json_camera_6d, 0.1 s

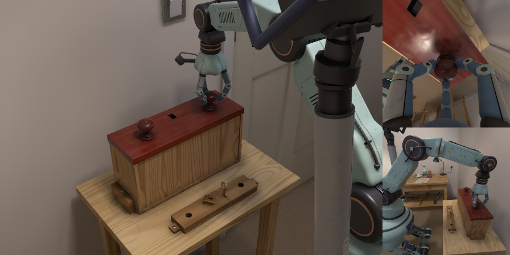R 57 -95 1348, 1 82 57, 60 -47 65, 40, tips 0 -29 146, 25 14 146, -23 13 146. Base. Camera 1673, -1 -82 -58
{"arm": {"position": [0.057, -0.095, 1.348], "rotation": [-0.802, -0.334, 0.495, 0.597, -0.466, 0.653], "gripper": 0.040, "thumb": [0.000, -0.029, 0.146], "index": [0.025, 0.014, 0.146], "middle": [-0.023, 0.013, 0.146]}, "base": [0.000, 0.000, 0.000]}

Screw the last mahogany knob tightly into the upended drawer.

{"arm": {"position": [0.056, -0.096, 1.348], "rotation": [-0.443, -0.513, 0.735, 0.896, -0.269, 0.353], "gripper": 0.025, "thumb": [0.000, -0.009, 0.137], "index": [-0.001, -0.001, 0.132], "middle": [0.002, -0.001, 0.132]}, "base": [0.000, 0.000, 0.000]}
